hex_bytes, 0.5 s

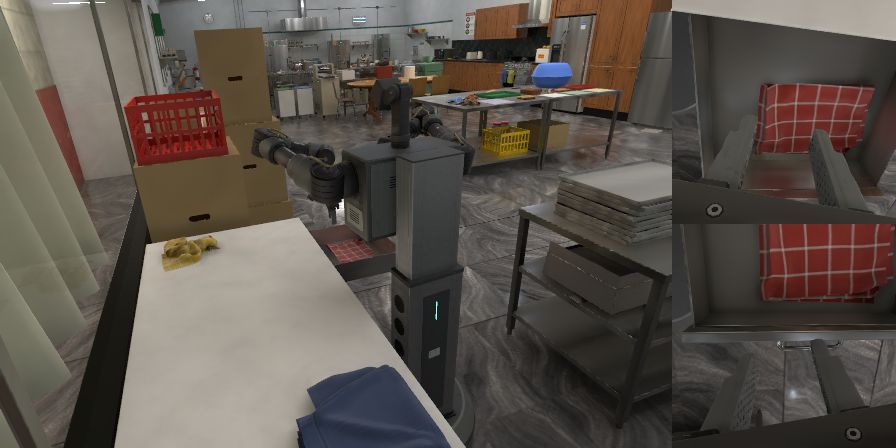R 173 694 1736, -12 99 10, -55 -15 82, 43. L -51 689 1651, 4 99 17, -24 -15 96, 43. Base. Camera 1604, -2 40 92, 100 5 0

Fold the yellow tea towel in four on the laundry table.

65888D65089E7EC6209B5A8B8805EB88984D8B59C3800800800
